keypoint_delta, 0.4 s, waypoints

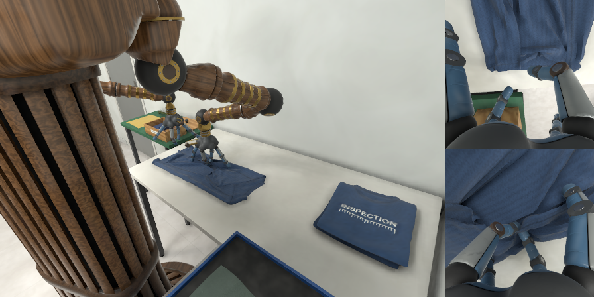R -133 668 1107, 1 100 1, 41 -1 91, 0, tips 0 -11 180, 115 0 177, 0 9 180, -124 0 174. L -348 594 1295, 0 100 0, -8 0 -100, 53, tips 0 37 179, 145 0 159, 0 -36 179, -146 0 158. Base. Camera 694, -4 47 88, 100 8 0

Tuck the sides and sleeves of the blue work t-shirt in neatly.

R500503501501500501501499501t500512490i508500496m500481484r492500495 L500500500500500495501500504t500500500i501500499m500500500r500500500 B500500500
